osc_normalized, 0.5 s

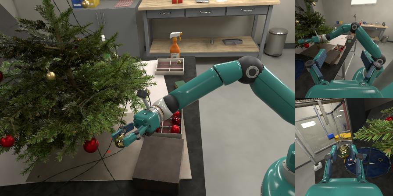R 694 -3 1199, 55 83 8, 82 -52 -24, 38. L 252 100 1298, 41 -91 -7, -91 -40 -5, 96. Camera 520 467 1690, 15 -80 -58, -99 -13 -8

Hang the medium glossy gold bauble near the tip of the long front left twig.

[0.109, 0.078, 0.016, 0.012, -0.010, -0.001, 0.26, 0.000, 0.000, 0.000, 0.000, 0.000, 0.000, -1.00]
